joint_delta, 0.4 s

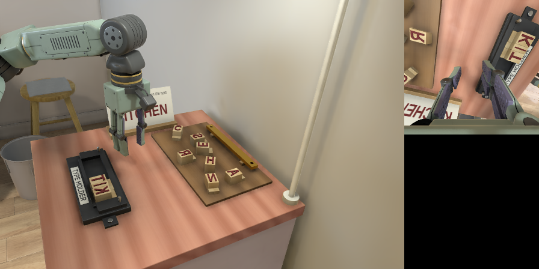R joints -74 110 63 116 59 103 23, 593 64 85, -1 -1 -100, -96 -29 1, 42. Torso joints 555. Base. Camera 421 -553 495, 43 74 -52, 88 -48 6

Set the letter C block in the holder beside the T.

R553528595334551484409500 B500500500
